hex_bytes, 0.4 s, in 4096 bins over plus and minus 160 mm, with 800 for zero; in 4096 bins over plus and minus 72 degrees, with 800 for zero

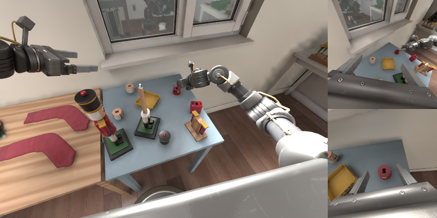R 101 506 610, -33 67 67, 90 1 44, 76. L -289 247 418, 49 48 73, 80 8 -59, 110. Base. Camera 609, 0 78 63, 100 0 0

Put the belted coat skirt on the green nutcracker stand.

79A7D48FA7B67E88374F2800800800800800800000800800800
